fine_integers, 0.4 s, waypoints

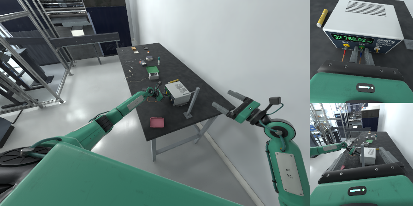R 564 -193 303, 64 77 -7, 77 -63 13, 110. L 780 106 40, 54 -63 -55, -79 -60 -9, 20. Camera 131 22 657, 65 19 -74, 28 -96 0
56392,-19347,30312,-17467,-9588,-17260,11000,78035,10649,3969,22125,-11646,12447,2018

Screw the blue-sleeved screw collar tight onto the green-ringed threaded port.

56398,-19352,30278,-17455,-9594,-17267,11000,78546,10827,3970,19882,-5351,6158,2017
